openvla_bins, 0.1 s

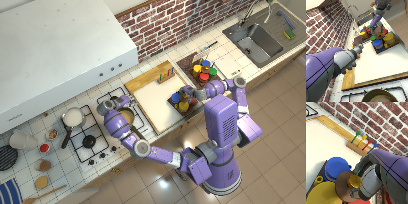R 242 -50 1405, -1 39 92, -49 -80 34, 36, tips 12 21 124, 24 72 125, 6 72 124, -10 43 56. L -165 30 1197, 8 35 94, -64 74 -22, 0, tips 65 -95 80, 23 -80 105, 5 -84 111, -13 -79 106. Base. Camera 1411, 1 -40 -92

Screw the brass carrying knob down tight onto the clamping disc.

127 128 128 127 129 128 100 129 127 129 128 128 128 128 129 129 128 127 132 128 128 128 128 128 128 0 128 128 128 128 128 128 128 128 128 128 128 128 128 128 128
